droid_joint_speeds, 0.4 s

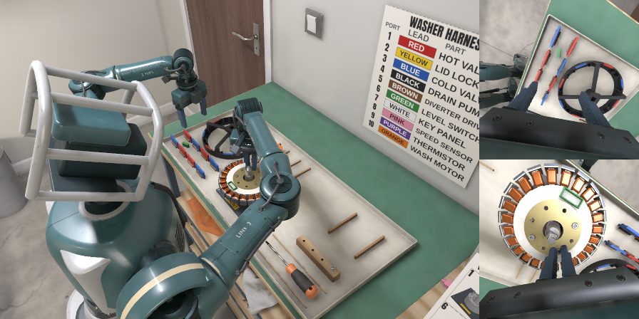R joints 93 -13 -85 59 -89 94 30, 454 146 97, -1 2 -100, -68 73 2, 10. L joints 132 75 -122 103 -77 97 130, 404 409 154, -1 -1 -100, 97 25 -1, 80. Torso joints 342. Base. Camera 18 -561 878, 36 65 -67, 83 -55 -7

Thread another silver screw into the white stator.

[-0.03, 0.01, -0.01, 0.04, -0.05, -0.02, 2.11, 1.00, -0.01, 0.01, -0.02, 0.02, -0.02, -0.03, 0.01, 0.27, 0.015, 0.000, 0.000, 0.000]
